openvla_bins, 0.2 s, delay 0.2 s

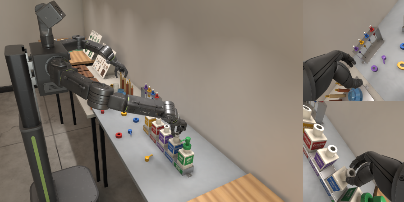R 125 162 1158, -1 88 47, 68 -34 65, 27, tips 13 19 105, 20 58 106, 5 59 105, -8 34 53, -18 33 48. L -217 -175 1637, -4 89 45, -97 8 -22, 45, tips 12 -11 104, 20 -68 105, 5 -68 106, -8 -34 55, -18 -33 50. Base. Camera 829, 4 -89 -45

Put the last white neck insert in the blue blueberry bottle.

128 126 127 128 128 128 121 128 125 128 128 132 128 128 130 128 128 128 128 128 128 128 128 128 128 128 128 128 143 128 128 128 128 128 128 128 128 128 128 128 128 128 128 128 128 128 128
